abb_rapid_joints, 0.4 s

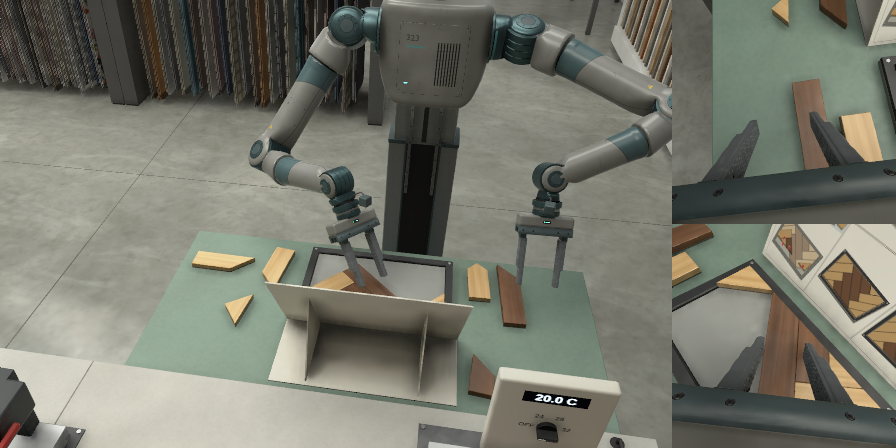R joints 27 31 -43 113 -141 70 6, 602 -93 901, 44 43 -79, 70 -72 0, 59. L joints 74 60 -106 123 -144 64 83, 567 318 922, 47 1 -88, 4 -100 0, 76. Torso joints 836. Base. Camera 1749 7 1953, -78 -13 -61, -17 99 0
T_ROB_R: MoveAbsJ [26.6,31.4,-42.6,112.9,-141.3,70.4,6.5], vmax, fine, tool0;
T_ROB_R: g_MoveTo 58.7;
T_ROB_L: MoveAbsJ [74.5,59.9,-106.1,123.3,-143.6,63.6,82.7], vmax, fine, tool0;
T_ROB_L: g_MoveTo 76.4;
Set_torso [836.4];
Set_base [0.0,0.0,0.0];

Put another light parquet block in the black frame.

T_ROB_R: MoveAbsJ [22.9,36.8,-36.0,122.0,-146.0,79.9,21.3], vmax, fine, tool0;
T_ROB_R: g_MoveTo 76.7;
Set_base [-0.1,-0.2,0.0];
